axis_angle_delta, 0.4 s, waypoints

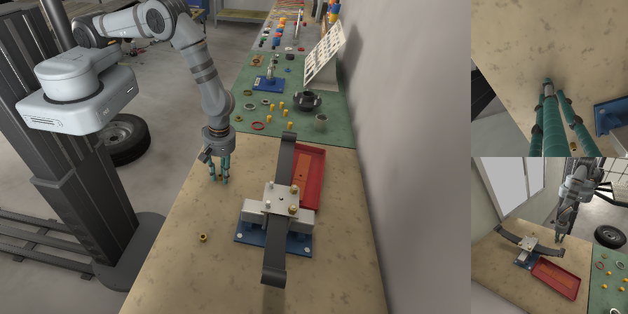R 465 46 14, 0 0 -100, 90 43 0, 34. Base. Camera 633 -539 669, -14 72 -68, 98 21 2

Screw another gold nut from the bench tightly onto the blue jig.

position: 0.0 0.0 0.0; rotation: 0.06 -0.18 -0.98 0.7; gripper: 1.0
base: 0.0 0.0 0.0
